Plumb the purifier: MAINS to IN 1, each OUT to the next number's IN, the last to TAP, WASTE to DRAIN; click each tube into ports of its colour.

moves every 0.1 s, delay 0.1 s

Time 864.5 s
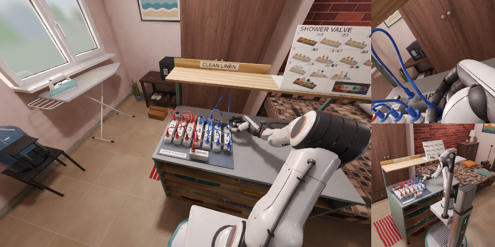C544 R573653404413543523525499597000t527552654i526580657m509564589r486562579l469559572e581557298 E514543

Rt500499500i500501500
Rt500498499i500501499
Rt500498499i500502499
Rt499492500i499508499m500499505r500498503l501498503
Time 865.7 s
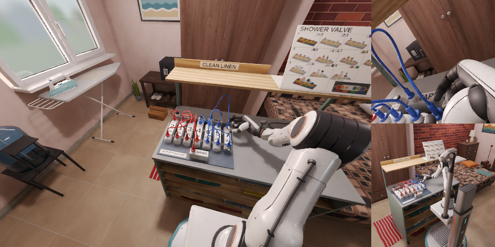C544 R574652404413543522525499597016t525540654i524593656m509562605r486558592l469556582e581556297 E514543

R518489494r500499502l500500502
R521488493l500500502
R522488494
R522488494l501499501
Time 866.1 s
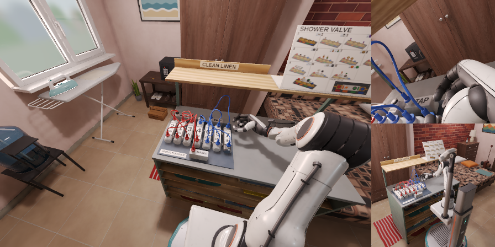C544 R583647402413543523525499597016t525540654i524593656m509562605r486557594l469556584e583556295 E514543

R522488493
R521489493
R521488494
R518490495
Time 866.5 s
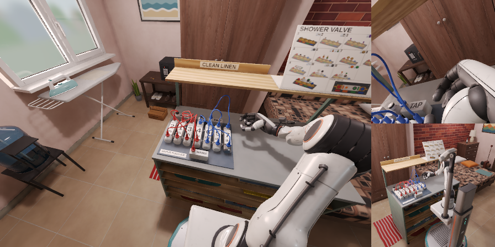C544 R591643400413543523525499597016t525540654i524593656m509562605r486557594l470555584e586556293 E514543

R510494496
R502498498
hold
hold
hold
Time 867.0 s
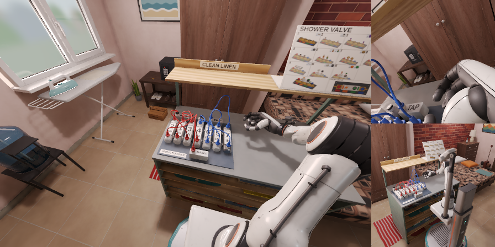C544 R595641399413543522525499597016t525540654i524593656m509562605r486557594l470555584e587557292 E514543

hold
R499499500
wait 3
E494500
E473500
E442499
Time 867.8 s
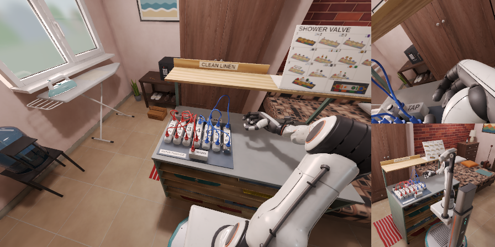C544 R590641402412543520522499598016t525540654i524593656m509562605r486557594l470555584e585557295 E512543

E415499
E403499
E415499
E444499
